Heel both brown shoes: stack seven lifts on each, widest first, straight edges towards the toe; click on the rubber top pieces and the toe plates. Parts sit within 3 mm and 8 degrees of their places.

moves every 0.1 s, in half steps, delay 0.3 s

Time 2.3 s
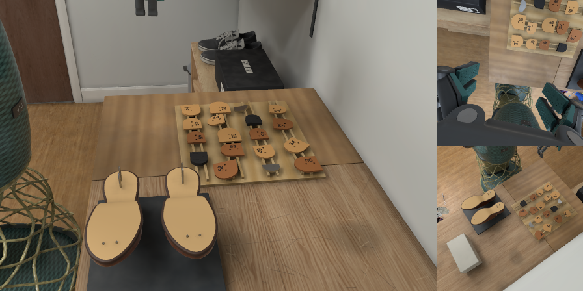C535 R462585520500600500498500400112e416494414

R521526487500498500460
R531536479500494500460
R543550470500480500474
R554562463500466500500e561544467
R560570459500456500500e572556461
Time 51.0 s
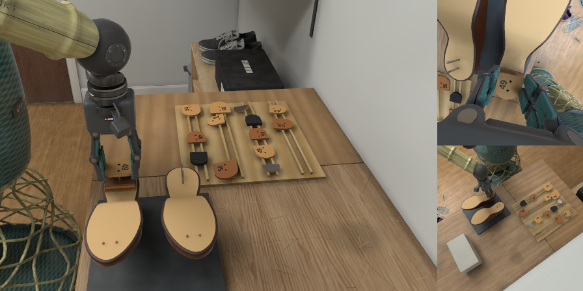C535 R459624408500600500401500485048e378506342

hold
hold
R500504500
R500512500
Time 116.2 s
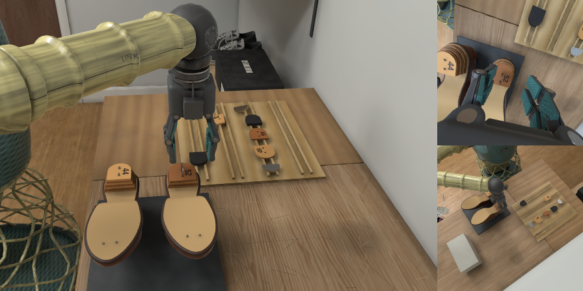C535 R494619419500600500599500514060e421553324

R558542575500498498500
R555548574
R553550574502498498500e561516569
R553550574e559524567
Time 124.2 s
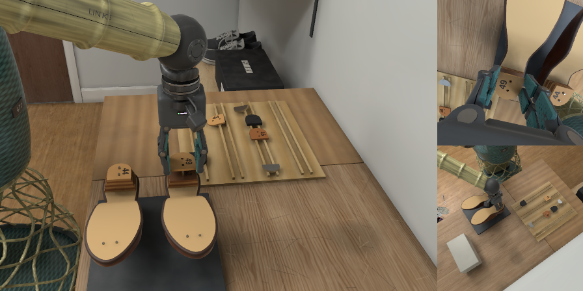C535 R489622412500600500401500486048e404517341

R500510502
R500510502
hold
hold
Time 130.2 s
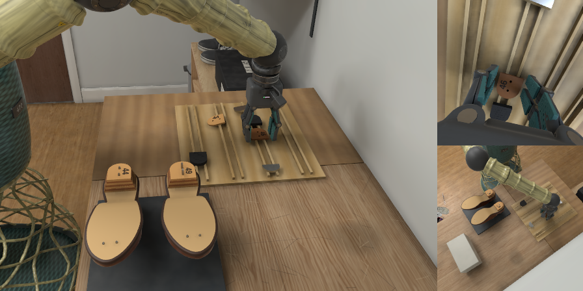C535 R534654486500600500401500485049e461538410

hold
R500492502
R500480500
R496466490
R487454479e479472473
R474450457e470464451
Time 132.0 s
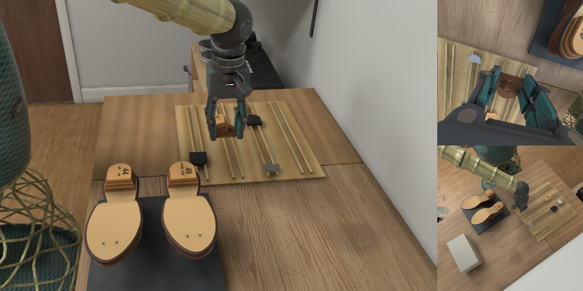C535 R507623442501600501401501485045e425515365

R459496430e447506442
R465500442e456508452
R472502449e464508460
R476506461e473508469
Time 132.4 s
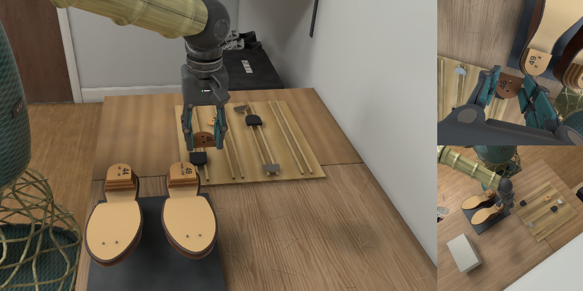C535 R497619426501600501401501485045e414514352

R483510471
R489510482
R496508492
hold
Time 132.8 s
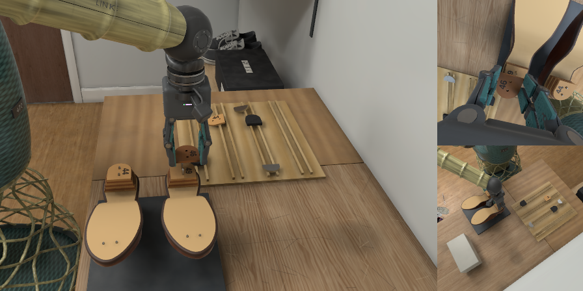C535 R490620414500600500401500485045e405516343

hold
hold
R500504502
R500508502
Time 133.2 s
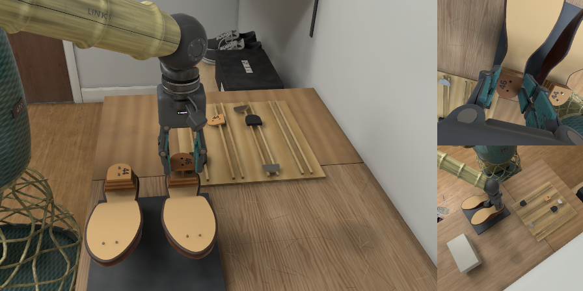C535 R489622412500600500401500485046e404517341

R500510500
R500510500
R500510502
R500508502
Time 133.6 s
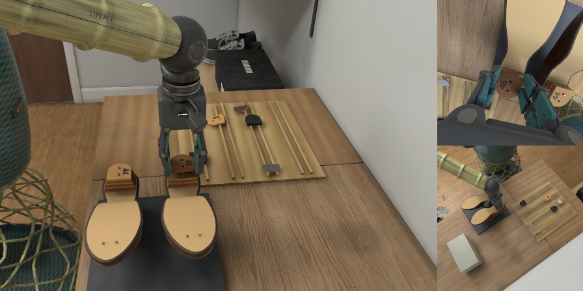C535 R489623412500600500401500485046e404517342

R500504500
R500502500
hold
hold
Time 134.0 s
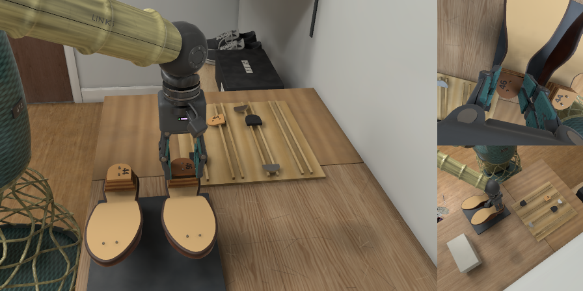C535 R489625412500600500401500485046e405517342

R500502500
R500506500
R500508502
R500506502e504506496
hold
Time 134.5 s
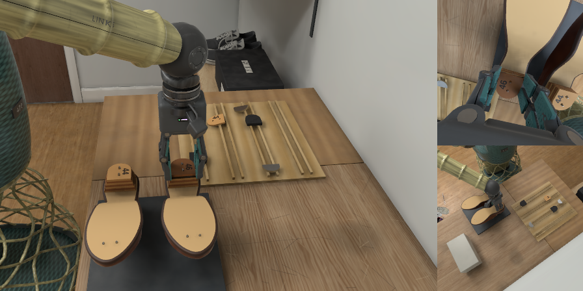C535 R489626412500600500401500485046e405517342

R500502500
hold
hold
R500500500500498500513
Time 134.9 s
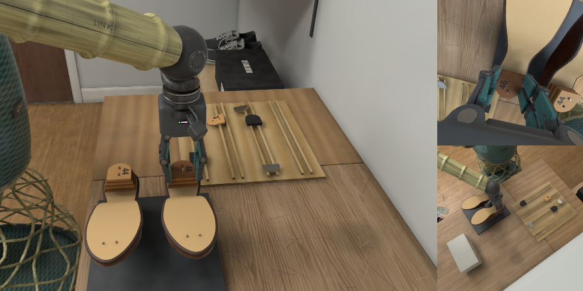C535 R489627412500600500401500485046e406518341

hold
hold
hold
R500494502
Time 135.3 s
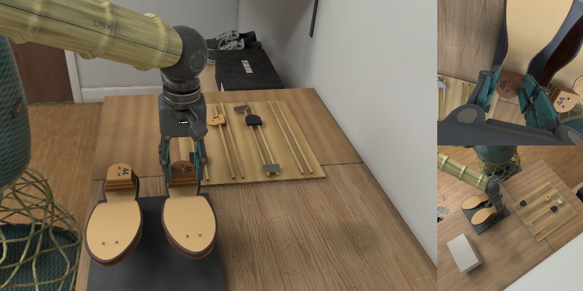C535 R489627412500600500401500484052e406518341

R500486502
R500478506500500500496
R501468514
R503470532498492498500e507488518
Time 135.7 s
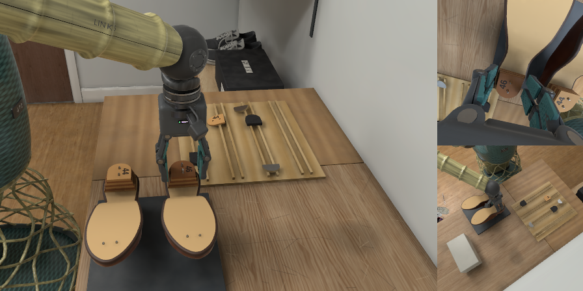C535 R489626412500600500401500484059e406518341

R508478554496482498500e525488531
R511492574496474500500e542486550
R514500589494466498500e553488564
R515508597494460496500e559492569
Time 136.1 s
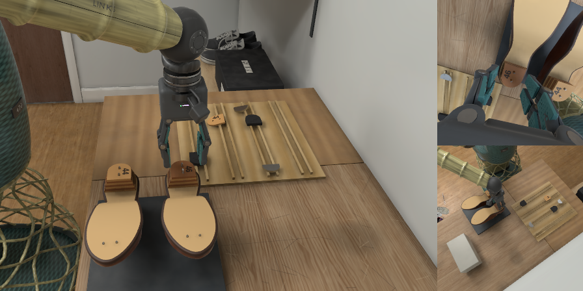C535 R490620419501600499402500478055e407515346

R515518601494460496500e561496571
R515528599496460496500e561502573
R515534597496460496500e561508573
R514536595496460496500e559510573
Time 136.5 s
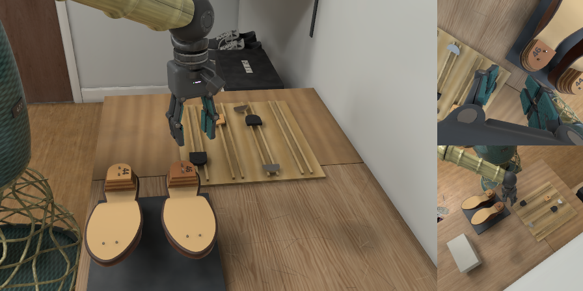C535 R493621437503600494411500455055e416513357

R517538597496458494500e557514573
R517540597498458494500e553516574
R514540595498460494500e549518574
R514538595498460492500e547522572
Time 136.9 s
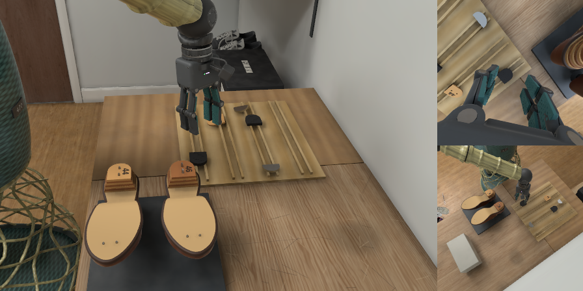C535 R497629461508599491432499427055e434515378

R514536593498460492500e543524568
R514534587500460492500e539524562
R514530579500458492500e532524553
R511526568500458492500e528522543
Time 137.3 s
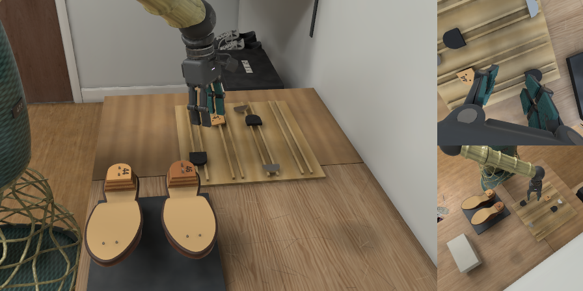C535 R500637480514599492454499411055e442518391

R511522558502460492500e523522531
R508518548502462492500e519520519
R506516538502462492500e514520509
R505510526502468494500
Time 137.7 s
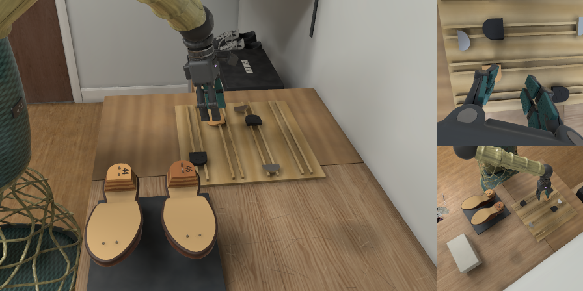C535 R503643496521598496484500401055e450524403

R503506516502478496500
R502502508500488498500
hold
R500500500
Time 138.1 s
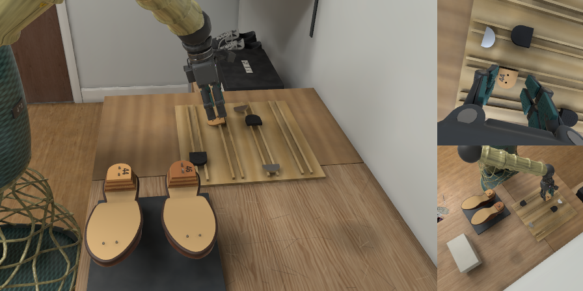C535 R504646504526596503509500400055e454528406

hold
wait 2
R502510502502500500500
R504520502
R506526502502500502500
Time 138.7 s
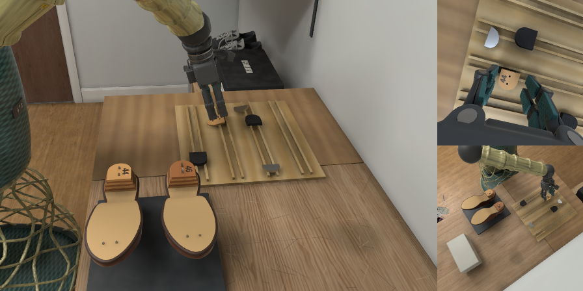C535 R504647505527596504513500401055e454528406

R508528504e516520503
R506522502e514518503
R504514502
hold
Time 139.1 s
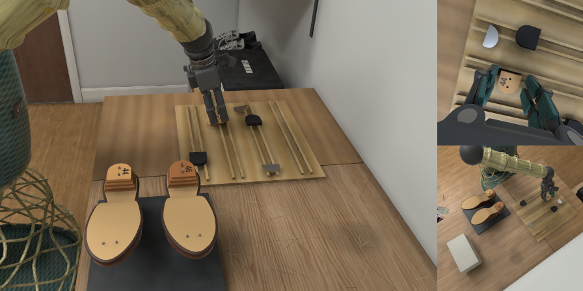C535 R506652505526596505513502401055e457532407

R500502500
R500502500500500500478
hold
hold
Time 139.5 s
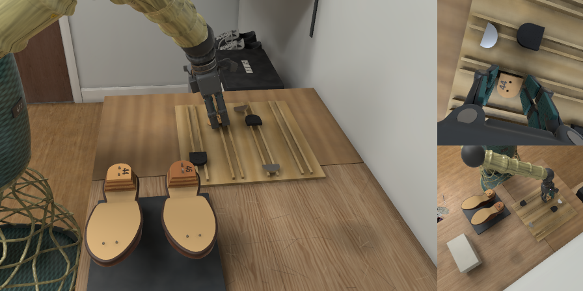C535 R506654505526596505513502401055e458533407

hold
hold
hold
R498492500
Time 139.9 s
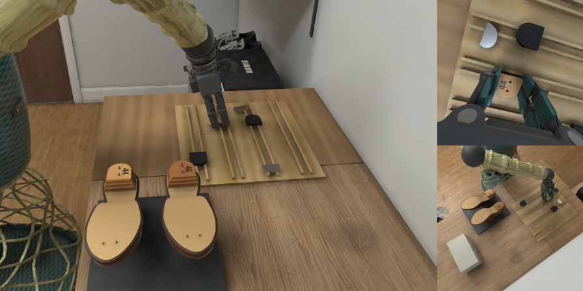C535 R506654505526596505513501401043e458533408

R496482498
R492468490500502500500
R487458477500508500500e479478473
R486456453500518504500e474474457
R487458429500528506500e466468448
R488458412498538506500e461468440
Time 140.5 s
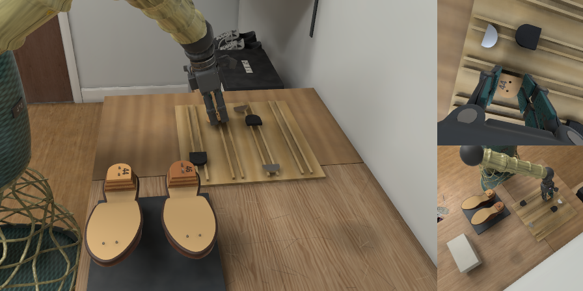C535 R505650504526596505512502401043e456530406

R486458405498544508500e457468438
R485460403498546510500e455470436
R485460401500546510500e453474434
R485460401500546508500e451476432
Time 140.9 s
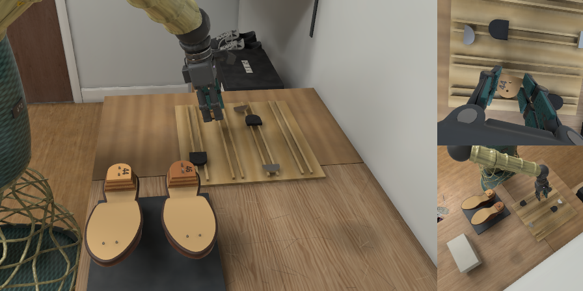C535 R502641490524597500492502400043e448523395

R485460401500546508500e449480432
R485460403502546508500e445482432
R485460403502546508500e443486433
R485462401502548508500e443490433
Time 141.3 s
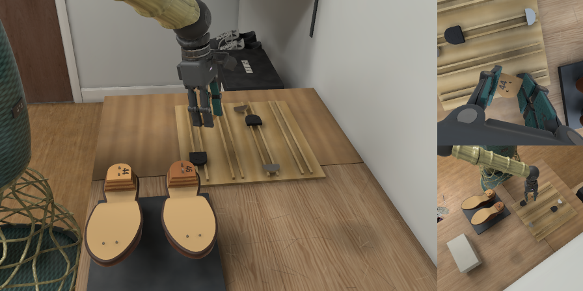C535 R498632468516598495458502409043e437517379

R485466401504548508500e441494433
R485476403504546506500e443498435
R486486407504546506500e447502438
R486494415504546506500e452504448
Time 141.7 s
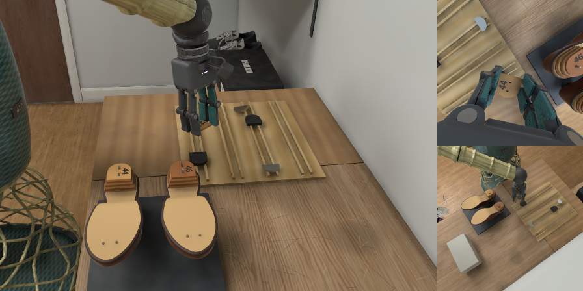C535 R495623447509599493429502429043e424515364

R487498425504546506500e456504454
R489500436504542504500e462504462
R492504448504536502500e468504467
R494506460502522502500
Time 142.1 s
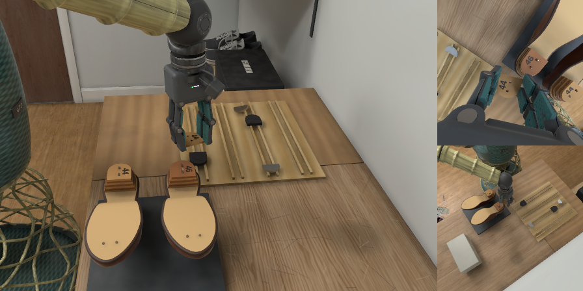C535 R491619424502600497407501462043e410515347

R495508470502512500500
R497510482
R498508492
R500504498
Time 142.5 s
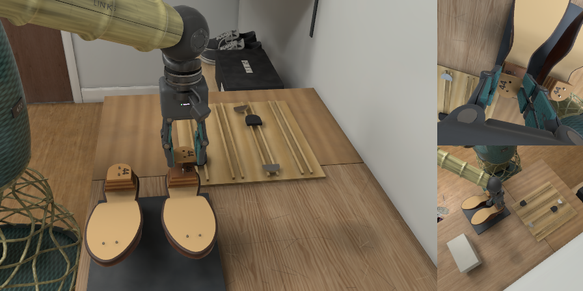C535 R489620414500600500401500483043e405516343

hold
hold
R500502502
R500506502
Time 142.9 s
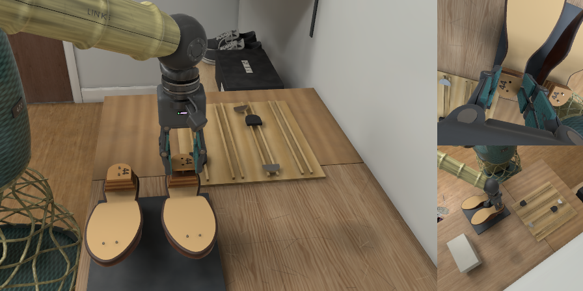C535 R489622412500600500401500485043e404517341

R498508500
R498508500
R500510502
R500510502
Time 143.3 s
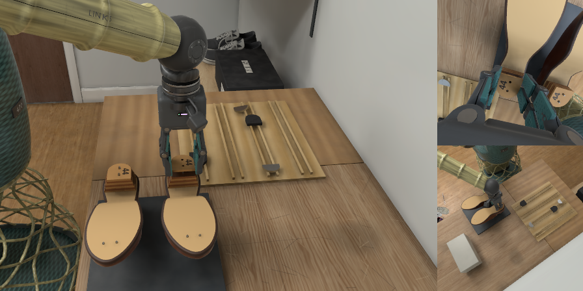C535 R489623412500600500401500485043e404517341

hold
hold
R500500500
hold
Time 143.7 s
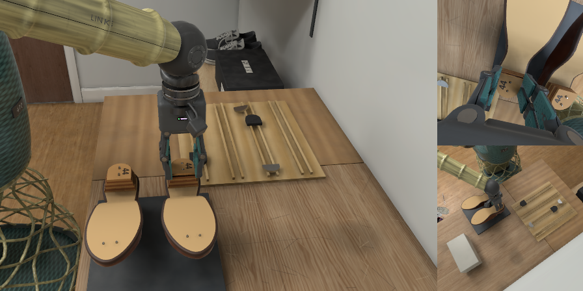C535 R489625412500600500401500485043e405517341

hold
R500502500
hold
R500502502
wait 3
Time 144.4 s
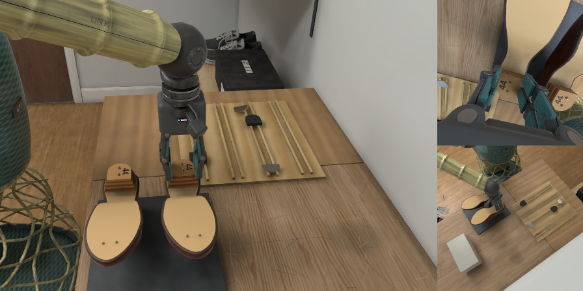C535 R489625412500600500401500485043e405518341

R500500500500500500513
hold
hold
hold
R498494502e500504496
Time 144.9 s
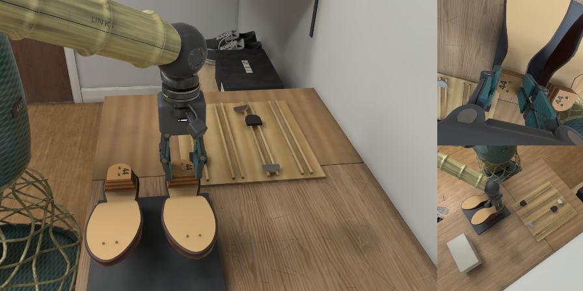C535 R489626412500600500401500485048e405518341

R498486502e496502496
R502478506500500500497e496496504
R509472518e503490514
R516474537e517486529
